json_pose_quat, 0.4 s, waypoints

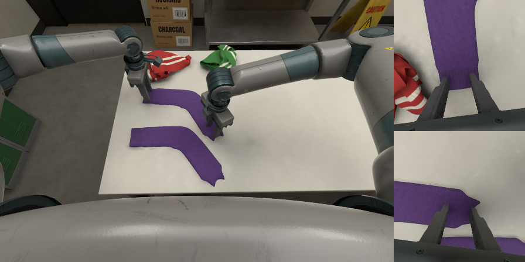R 453 -62 816, 0 0 -100, -88 -48 0, 43. L 626 213 815, 1 0 -100, -100 5 -1, 43. Base. Head 0 63. Camera 120 1 1458, 45 0 -89, 0 -100 0
{"right": {"position": [0.453, -0.062, 0.816], "rotation": [0.001, -0.859, 0.512, 0.000], "gripper": 0.043}, "left": {"position": [0.626, 0.213, 0.815], "rotation": [0.001, -0.689, 0.725, -0.003], "gripper": 0.043}, "base": [0.000, 0.000, 0.000], "head": [0.001, 1.097]}

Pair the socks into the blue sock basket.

{"right": {"position": [0.453, -0.062, 0.810], "rotation": [0.001, -0.858, 0.514, 0.001], "gripper": 0.040}, "left": {"position": [0.626, 0.213, 0.809], "gripper": 0.040}, "head": [-0.003, 1.083]}
